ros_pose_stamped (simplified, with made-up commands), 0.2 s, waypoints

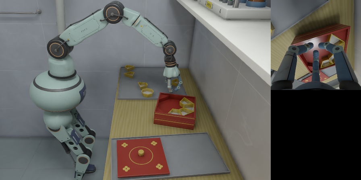R 636 -95 123, 16 -8 -98, 51 -85 15, 17, tips 0 -16 147, 14 9 146, -15 8 147. Base. Camera 392 -1236 773, 2 87 -50, 100 -1 1
pose: {position: {x: 0.6364, y: -0.0954, z: 0.1230}, orientation: {x: 0.959, y: 0.269, z: 0.064, w: 0.062}}
gripper: {position: 0.0173}
thumb: {thumb_x: 0.0000, thumb_y: -0.0163, thumb_z: 0.1469}
index: {index_x: 0.0145, index_y: 0.0086, index_z: 0.1462}
middle: {middle_x: -0.0147, middle_y: 0.0082, middle_z: 0.1466}
base: {forward: 0.0000, left: 0.0000, turn_left: 0.000}

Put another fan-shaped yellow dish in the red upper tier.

pose: {position: {x: 0.6634, y: 0.0238, z: 0.1185}, orientation: {x: 0.855, y: 0.510, z: 0.065, w: 0.062}}
gripper: {position: 0.0177}
index: {index_x: 0.0154, index_y: 0.0088, index_z: 0.1463}
middle: {middle_x: -0.0148, middle_y: 0.0084, middle_z: 0.1466}
base: {forward: 0.0001, left: 0.0001, turn_left: 0.000}
